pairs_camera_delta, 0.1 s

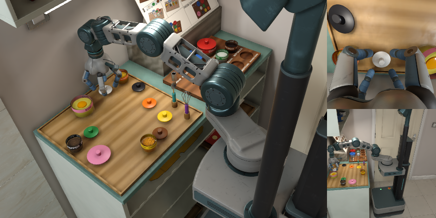R -245 -98 1481, 7 70 71, -99 15 -4, 67, tips 0 -43 157, 43 0 158, 0 43 157, -43 0 157. Base. Camera 1838, -7 -69 -72

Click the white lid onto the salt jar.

position x=+0 y=+3 z=+3 rotation rx=+0.0 ry=-0.1 rz=+0.1 grip=+1 thumb thumb_x=+0 thumb_y=+1 thumb_z=+0 index index_x=+0 index_y=+0 index_z=+0 middle middle_x=+0 middle_y=+0 middle_z=+0 ring ring_x=+1 ring_y=+0 ring_z=+0 | base forward=+0 left=+0 turn_left=+0.0
